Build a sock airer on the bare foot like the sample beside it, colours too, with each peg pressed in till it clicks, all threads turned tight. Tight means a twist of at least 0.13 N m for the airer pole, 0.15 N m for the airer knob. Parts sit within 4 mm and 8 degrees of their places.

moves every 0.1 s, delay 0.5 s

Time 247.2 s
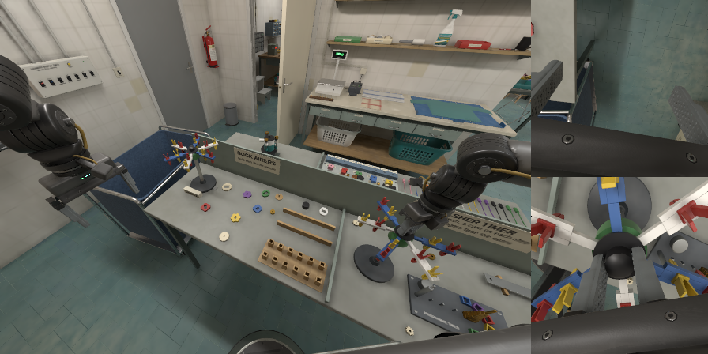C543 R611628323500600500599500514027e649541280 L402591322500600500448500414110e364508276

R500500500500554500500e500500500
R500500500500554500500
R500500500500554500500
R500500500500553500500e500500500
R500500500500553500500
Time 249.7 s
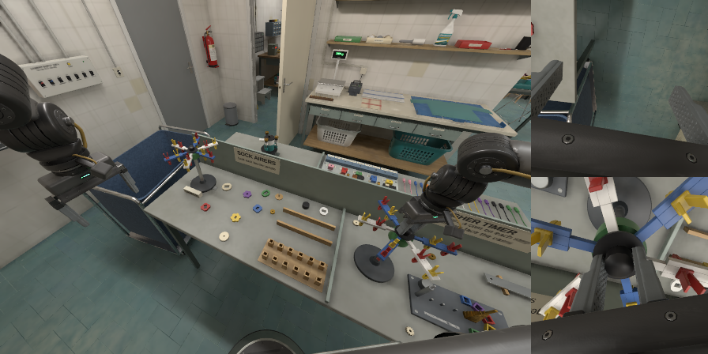C543 R611628323500600500400500499027e650543280 L402591322500600500448500414110e364508276

hold
hold
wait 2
R500500500500488500500
R500500500500468500500e499496501
R500500500500453500500
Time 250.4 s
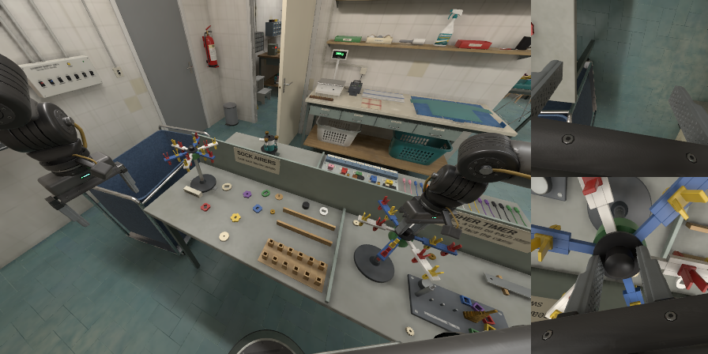C543 R611628323500600500400500501038e650543280 L402591322500600500448500414110e364508275

R500499500500448500500
R500500500500447500500
R500500500500447500500
R500500500500447500500e499497501
R500500500500446500500
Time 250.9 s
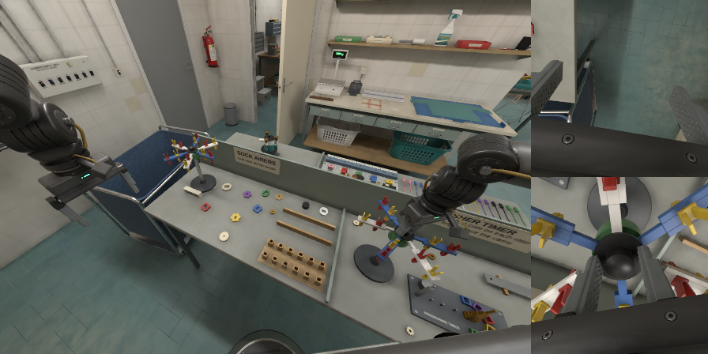C543 R611629323500600500404500472038e650543280 L402591322500600500448500414110e364509276

R500499500500447500500
R500499500500448500500
R500500500501447500500e500498499
R500500500501446500500
R500500500500446500500
